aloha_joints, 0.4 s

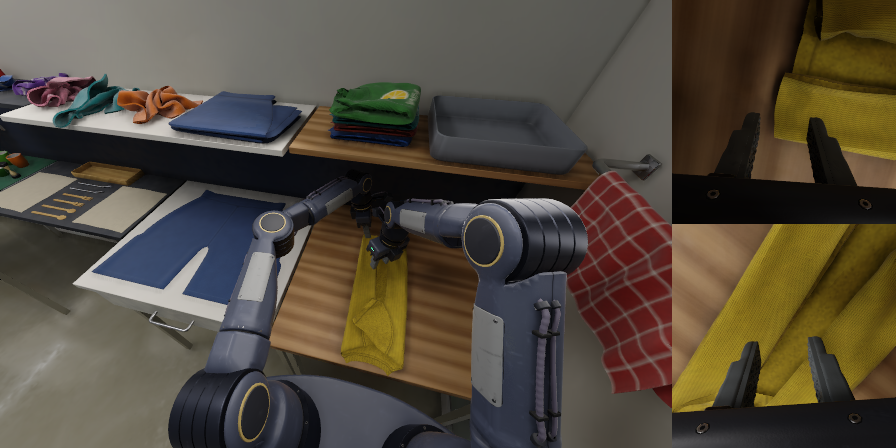R joints -33 51 -17 85 0 47 -21, 514 -3 841, 4 12 -99, 68 -73 -6, 37. L joints 8 82 63 41 -71 81 -53, 673 57 805, 3 -23 -97, -99 -14 0, 37. Torso joints 453. Base. Head 14 46. Camera 53 20 1468, 67 17 -72, 25 -97 0
[0.146, 1.437, 1.107, 0.709, -1.248, 1.407, -0.932, 0.34, -0.581, 0.890, -0.298, 1.491, 0.003, 0.827, -0.365, 0.34, 0.453, 0.000, 0.000, 0.000, 0.251, 0.798]

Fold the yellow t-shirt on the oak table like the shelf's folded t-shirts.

[0.116, 1.470, 1.107, 0.643, -1.235, 1.431, -1.090, 0.34, -0.508, 0.891, -0.271, 1.467, 0.000, 0.831, -0.459, 0.34, 0.453, 0.000, 0.000, 0.000, 0.248, 0.799]
